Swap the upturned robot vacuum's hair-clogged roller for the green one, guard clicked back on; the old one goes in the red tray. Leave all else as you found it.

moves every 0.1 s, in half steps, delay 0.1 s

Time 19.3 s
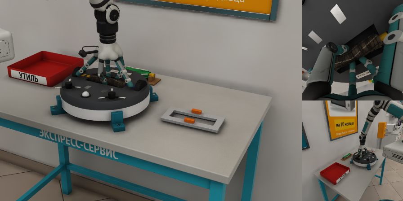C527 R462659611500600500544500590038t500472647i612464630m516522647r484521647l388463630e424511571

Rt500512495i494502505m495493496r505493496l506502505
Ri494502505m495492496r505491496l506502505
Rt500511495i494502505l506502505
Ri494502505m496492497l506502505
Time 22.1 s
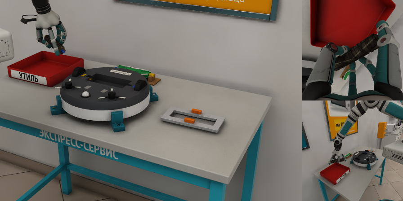C527 R396647681517596522582474552036t500473647i590471645m515521646r485521646l411471645e380514593

R468562530494510488500
R486548512495504489500
R497524499
R500506496499500498500m498491497r502490496
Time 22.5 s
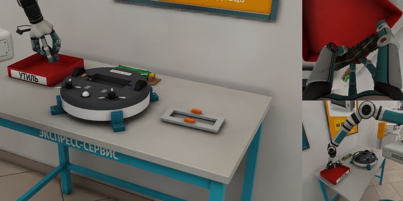C527 R390660687526595516582470548036t500473647i590471645m515521646r485521646l411471645e373530601

hold
hold
R499520498
R499544498
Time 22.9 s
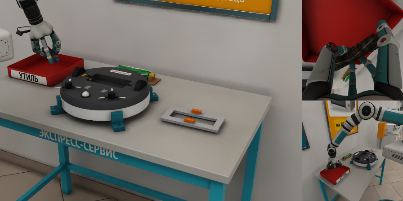C527 R390662687526595515582470548036t500473647i590471645m515520646r484520646l411471645e373533602

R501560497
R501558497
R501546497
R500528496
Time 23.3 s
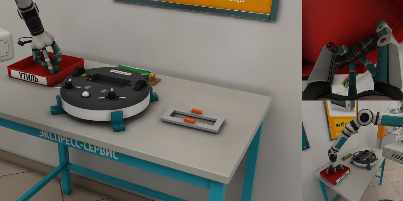C527 R390673687526595515582470548036t500473647i590471645m515520646r484520646l411471645e373541604

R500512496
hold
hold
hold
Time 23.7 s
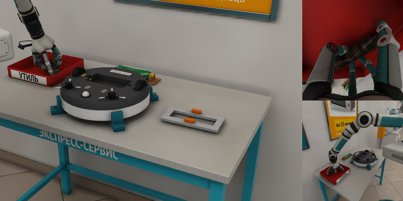C527 R390676687526595515582470548036t500473647i590471645m515520646r485520646l411471645e373544605

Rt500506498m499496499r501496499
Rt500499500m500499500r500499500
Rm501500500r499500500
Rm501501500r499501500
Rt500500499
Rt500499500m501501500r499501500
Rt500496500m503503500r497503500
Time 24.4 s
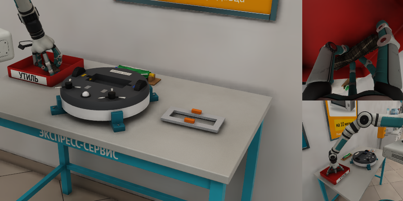C527 R390676687526595515582470548039t500471646i590471645m515522647r484522646l411471645e373544605

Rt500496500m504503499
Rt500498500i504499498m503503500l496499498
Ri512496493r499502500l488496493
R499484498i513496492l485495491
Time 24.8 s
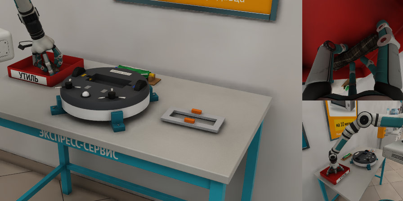C527 R390676687526595515582470548047t500468647i594469643m519525646r482524646l407470643e373544605

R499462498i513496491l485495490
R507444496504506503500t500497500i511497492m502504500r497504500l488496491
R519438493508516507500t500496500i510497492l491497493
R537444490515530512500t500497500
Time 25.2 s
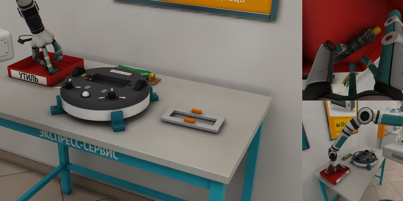C527 R391668687525595516584470545051t500466647i608465634m520527646r480527646l392465633e373538604

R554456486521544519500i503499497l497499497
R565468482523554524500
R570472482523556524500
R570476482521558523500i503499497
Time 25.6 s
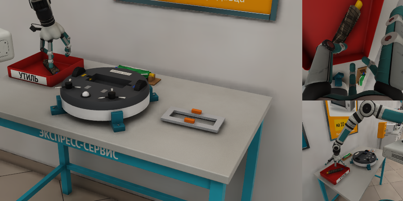C527 R403660685518595524597479510055t500464647i610464631m521529646r479529646l388464630e381527600

R570482482518558522500
R571486484515560521500
R572490483514560520500
R572494483514560518500
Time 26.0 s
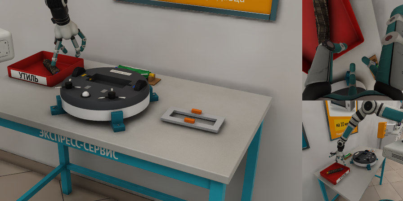C527 R418656682514595529594496465055t500464647i612464630m521529646r479529646l387464629e390523596

R573496481511560517500
R572498483511560517500
R572498483513560516500
R574498482513560516500
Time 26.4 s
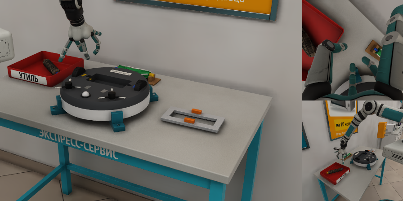C527 R435656678516594531565514425055t500464647i612464630m521529646r479529646l387464629e401523593

R573498481511560517500
R573498481512560519500
R574498482514560518500
R581498483514558518500
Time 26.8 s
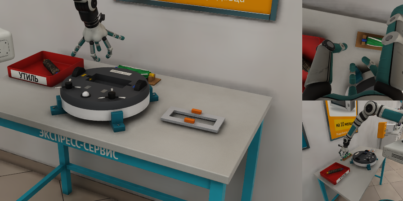C527 R449656675517593531528526408055t500464647i612464630m521529646r479529646l387464629e406525591

R587502481512558519500
R592504478513558520500
R596506478514558520500
R587506481511550517500
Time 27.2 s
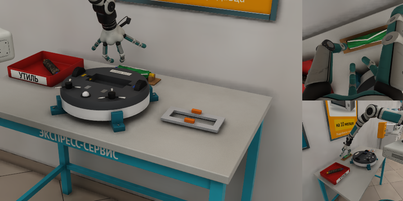C527 R471658671517593533477536410055t500464647i612464630m521529646r479529646l387464629e418531587

R566506484508538512500
R541502488505522506500
R517500494504510503500
hold
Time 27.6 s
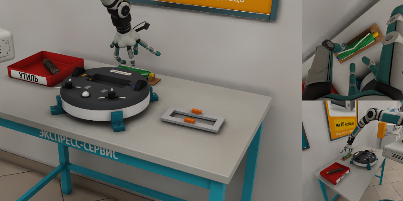C527 R481659669517593534458538417055t500464647i612464630m521529646r479529646l387464629e423534586

hold
hold
R501514497t500503500i501500499m499498500r502498500
R502532499t500503499r501499500l501500501
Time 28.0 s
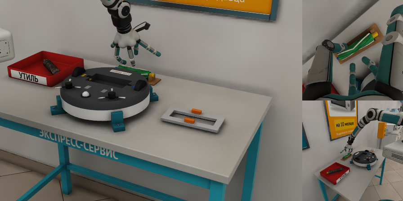C527 R481659670517592534458538418055t500464647i612464630m521529646r479529646l387464629e423535586

R503548501t500506498i499500501m497495499r503496499l504501503
R505552504t500501500i502499498m499499500r501499500l499500500
R503546505t500502500i502499498m499498500r501499500l499500500
R503532505t500498501m501501501r500501501l498499498
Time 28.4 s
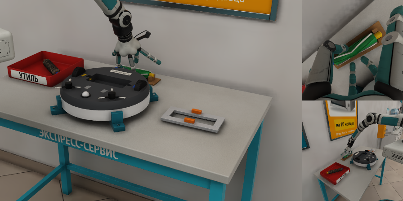C527 R481670671517593534458538417048t500468646i612464630m519526646r481526646l388464630e424543587

R505524504r500500501
R505520504l499500499
Rl496499496
R499502498l496499496
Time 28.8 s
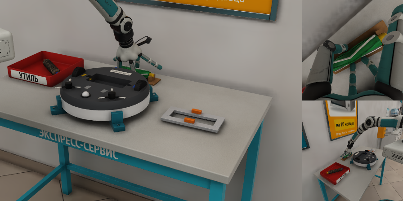C527 R482675672517593534458538417050t500467646i613463629m520526647r481527647l390464632e424551588

hold
Rt500501500m498498500r501498500l498499498
Rt500505500m496496500r503495500
Rt500508501m496495500
Rt500504501m497495500r503495500
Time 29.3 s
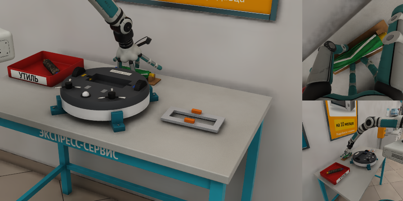C527 R482675672517593534458538418041t500471647i613463629m517523647r483523647l389464631e424551588

Rt500505500m497495500r504495500
Rt500504497m498497498r503497498
Rt500509495i497501503m496495496r504495496l501500501
Rt500512494i494502506m494492495r505492495l505502504
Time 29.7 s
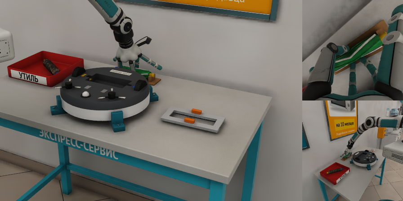C527 R482675672517592534458538418038t500473647i613463629m516522647r484522647l389464631e424551588

Ri492503507l507502506
Ri493502506m495492496l506502505
Ri494502505l506502505
Ri495502504m496492496
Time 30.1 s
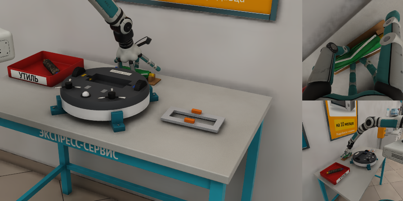C527 R482675672517593534458538418037t500474646i604466637m515522646r485522646l396466637e424551588

hold
hold
hold
R501478497
R501456497500498500500i499500500r504491496l501500501
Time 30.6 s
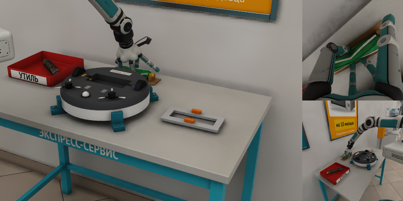C527 R482675672517592534458538418036t500474646i600468640m515522646r485522646l399467639e424551588

R499440494497488495500
R496436488493476490500
R495426487490460485500i496501502
R494418483487450480500i494502503
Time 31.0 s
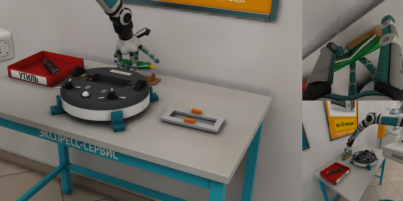C527 R482665671518593533467538413036t500474646i599468640m515522646r484522646l400467640e424541587

R494418479485444476500
R494422479484444477500i495502503m497492497
R492432475483444480500i495502502
R490442471484444481500
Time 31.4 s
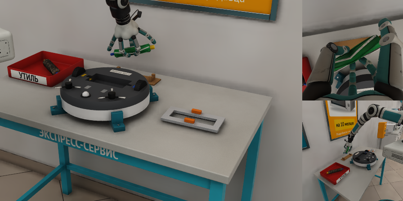C527 R481648668521593531509530405036t500474646i593470643m515522646r484521646l400467640e421526584

R490456467482442482500
R490466463483442484500
R487480457482442487500
R485488454482444487500
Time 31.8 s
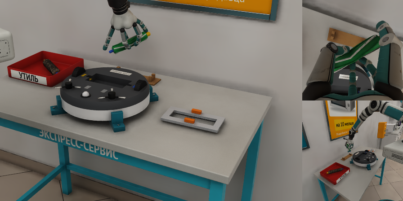C527 R478639661521594528551514415037t500474646i589471645m515522646r484521646l400467640e418516580

R486494451482442487500
R486496451483442489500
R484498452483442489500
R484498452484442490500
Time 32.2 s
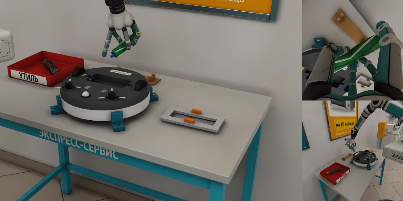C527 R475637650518595524585497448037t500474646i589471645m515522646r485521646l400467640e417509575

R483498450484440490500
R485496449484440490500
R486498451485440492500
R484498452485442492500m498491496r503491496
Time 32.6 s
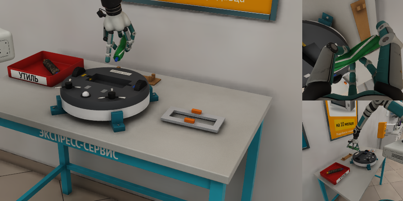C527 R472637640516597520599486491037t500474646i589471645m515522646r485521646l400467640e416504571

R484498452485440492500
R484498452486440494500
R485504449485440497500
R484508447483440497500
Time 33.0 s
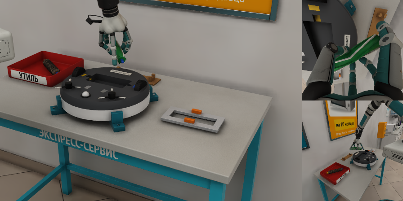C527 R468638630513598516592482535036t500473646i589471645m515521646r485521646l400467640e416500568

R484514447484440499500
R482522446484442504500
R483528444483442506500
R483530446482446509500
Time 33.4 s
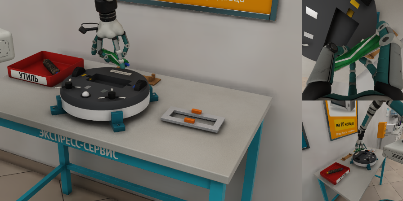C527 R465641621508599509571488569036t500473646i589471645m515521646r485521646l400467640e416500567

R487526457487456509500
R492518471490470507500
R495510482495486503500
R498502492498496501500
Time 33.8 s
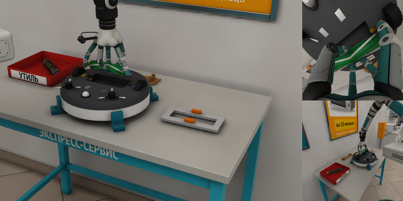C527 R462647612500600501546499589036t500473646i589471645m515521646r485521646l400467640e419503567

hold
hold
R502514499m497492498r502491497
R502532499
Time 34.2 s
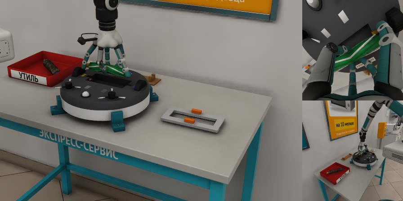C527 R462648611500600500544500590036t500473646i589471645m515521646r485521646l400467640e420503567

R499534498
R498524496
R498518496
R501516497
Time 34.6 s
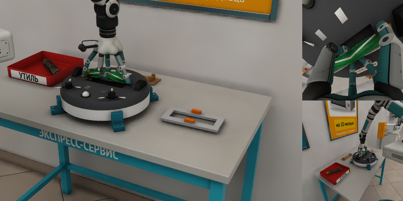C527 R462654611500600500544500590036t500473646i589471645m515521647r484521646l400467640e422507569

R501514497
R501514497
R499508498
hold
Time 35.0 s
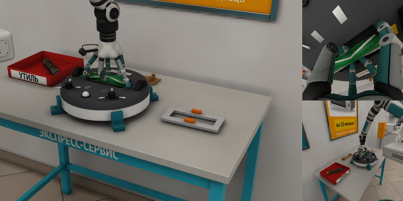C527 R462658611500600500544500590036t500473646i590471644m515521647r484521646l400467640e423510571

hold
Rt500509496m498493497r502493497
Rt500503499m499498499r501498499
Rt500499500m500501500r500501500
Rr499501500
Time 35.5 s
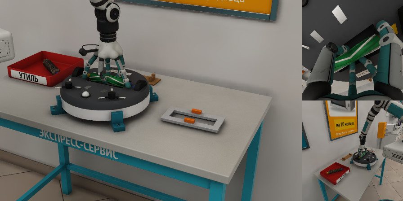C527 R462658611499600500544500590038t500472647i589471644m515522647r484521646l400467640e423510571

Rm501501500
Rt500500499r499501500
Rt500498500i503499499m502502500r499501500l498500499
Ri504499498m502501500
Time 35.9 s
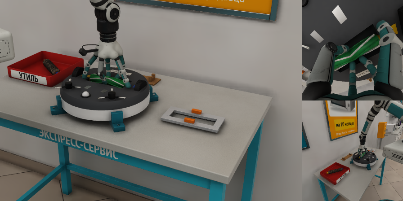C527 R462658611499600500544500590041t500471646i590471644m516523647r483523647l400467640e423510571

R500498496t500499500i504499498
R500482496i503499498
R501462497501500497500i502499499m501501500r499501500
R499444498504500495500t500496500i508497496m503504500r497504500l495498496
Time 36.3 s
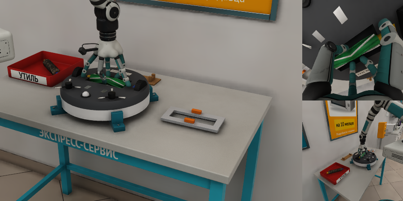C527 R462656611500600500544500590043t500470646i593470642m518524647r483524647l399467639e423509570

R504440494508500494500t500492500i510497494m505507499r495507500l492497494
R537446479509504491500t500489500i511496493m506509499r494509500
R571458464508508489500t500489500i511497492m507509500r493510500
R591474454506510490500t500489500i509497493m507510500r493510500l494498495
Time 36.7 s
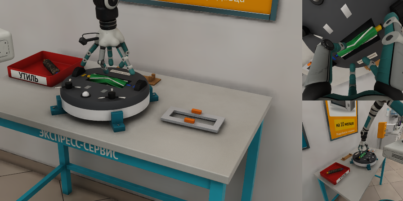C527 R467644609506600505545493589061t500461646i605466636m523531646r477531647l393465634e419500564

R598486450504512494500t500489500i506498495m507509500r493510500
R598494450502512495500t500489500m507510500r493509500
R599496452502512495500t500489500i502499498m507509500r493509500l498499498
R599498452502512495500
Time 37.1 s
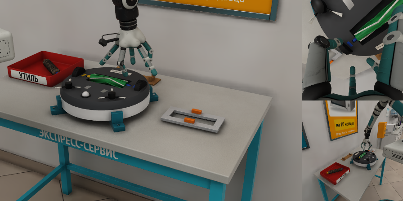C527 R488642599511599507552488585089t500447647i612464630m531543647r469542647l389464631e426501557

R598498450502510495500
R598498450502510495500r499502500l499500499
R598498450502512495500
R599502452500512496500
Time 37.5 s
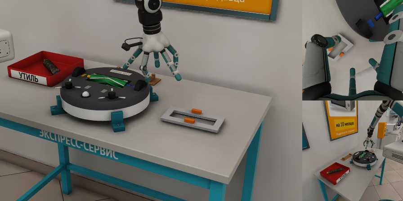C527 R510642589514599508558485580101t500441647i613463629m535547647r466547647l388463630e435507551

R597508453499512498500
R595518454498510501500
R591528454498510505500
R575544462497510511500
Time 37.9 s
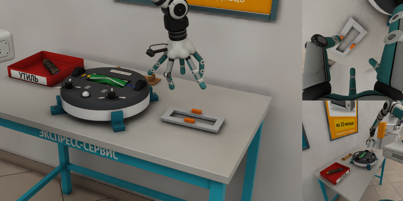C527 R533646578513599505566487574101t500441647i613463629m535547647r466548647l389464631e448523546

R558556473496508513500
R538558483494504514500
R521550489494502514500
R507534496497500511500
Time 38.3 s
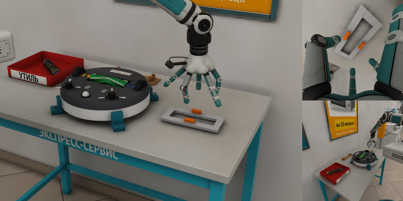C527 R542656573503600501569497572101t500441647i613463629m535547647r466548647l389464631e454541544

R500514500
hold
hold
hold
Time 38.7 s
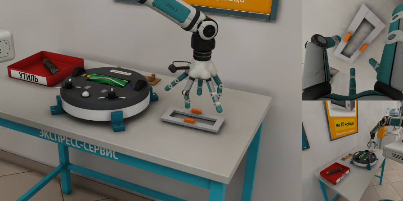C527 R542660573500600500569500572101t500441647i613463629m535547647r466548647l389464631e456551545

hold
R496498502
hold
hold
hold
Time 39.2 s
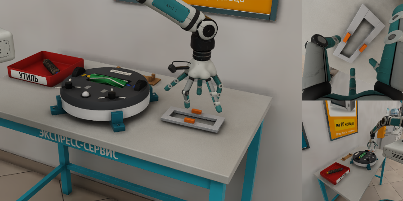C527 R542660573500600500569500572101t500441647i613463629m535547647r466548647l389464631e456550545

R497512499
R498530501500498500500
R498546501500496500500
R500550500499496498500
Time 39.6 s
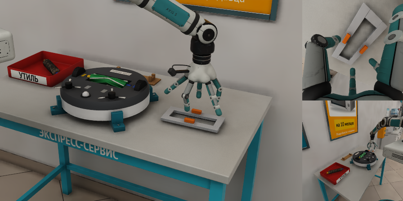C527 R542666574500600500568500573101t500441647i613463629m535547647r466548647l389464631e456556545

R497544499
R497530499500498500500
R497522499
R497518499
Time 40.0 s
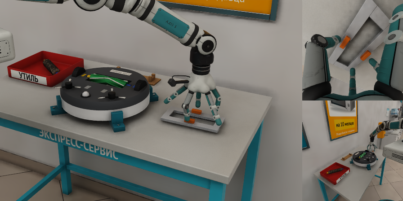C527 R542673574500600500567500574101t500441647i613463629m535547647r466548647l389464631e456563545

R497510499
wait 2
Rt500502500m499499500r501499500
Rt500505500m497496500r503496500
Rt500509500m495493500r505493500
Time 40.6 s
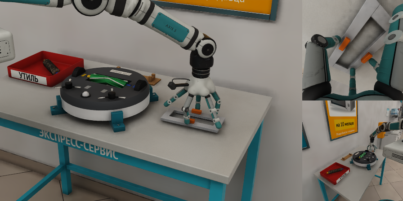C527 R542675574500600500567500574098t500443647i613463629m534546647r466546647l389464631e456567545

Rt500510500m493491500r506491500
Rt500511500m493491500r507491500
Rt500501500m500499500r500500499
Rt500509498i498501502m496492498r503496499l500500499
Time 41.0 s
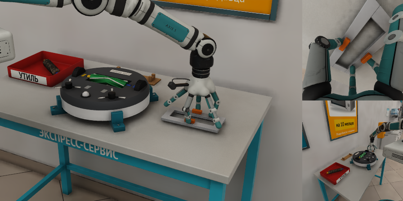C527 R542675574500600500567500574085t500449647i613463629m530544647r473538647l389464631e456567545

Rt500517495i495502505m491484496r506491497l503501502
Rt500523493i494502505m488480494r510486495l505502505
Ri494502505m488479495r508489496l505502504
Rt500523494i494502505m488474494r506492498l504501503
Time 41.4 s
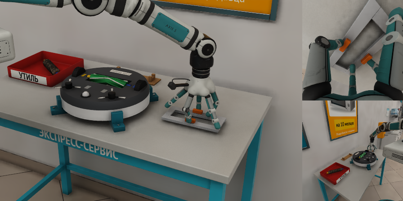C527 R542675574500600500567500574075t500452646i608465634m529546647r479528643l395466636e456567545

Ri494502505m489472493l504501503
Rt500521494i494502505l505502504
R497494499
R497478499m489471493l502500501
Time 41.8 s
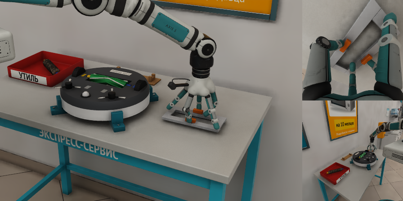C527 R542675574500600500567500574070t500453646i601467639m529547647r483523642l400468640e456567545

R497456499501500497500
R497434499503500489500
R495422498505500484500
R495408498507500478500
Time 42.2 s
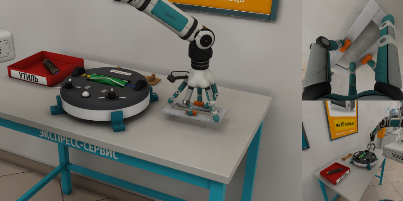C527 R542663574507600502567494574070t500453646i600468640m529547647r484523642l404468643e455547545

R495400498508500476500
R482396505510500475500
R463402512509500478500m490470493
R439418522507500483500
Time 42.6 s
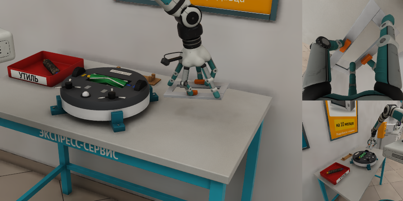C527 R541645574523597508565479573070t500453646i600468640m529547647r484523642l404468643e450526543

R422440531504502491500
R409460537504502498500
R405476542502500504500
R402486541502500508500
